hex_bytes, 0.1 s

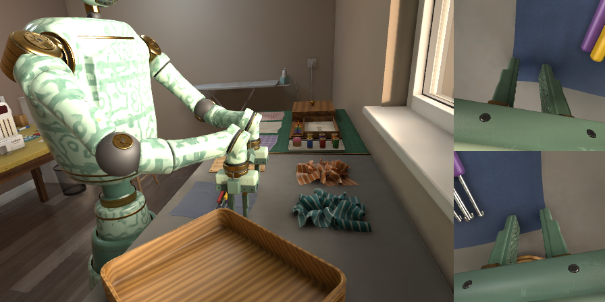R 0 435 729, -1 100 0, 96 0 -28, 26. L 51 431 912, -1 100 1, -96 -1 27, 25. Base. Camera 454, -3 33 95, 100 8 0

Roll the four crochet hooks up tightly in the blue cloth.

800804808800800800C377FD7F9803800800800C5E800800800
